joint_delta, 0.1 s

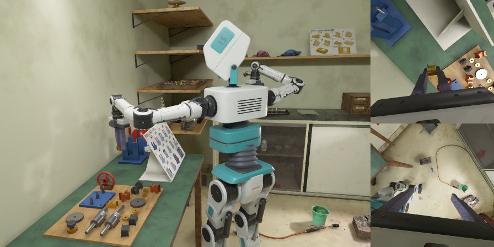R joints 168 83 -135 118 -66 115 -143, 300 -399 339, 0 0 -100, 0 -100 0, 128. L joints 107 99 -98 98 -91 100 -73, 319 576 191, -1 0 -100, -95 -31 1, 27. Torso joints 389. Base. Camera -1046 962 659, 84 -49 -24, -51 -86 -2

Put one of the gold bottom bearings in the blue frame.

R500500500499500500499500 L485403511450523492397473 B500500500
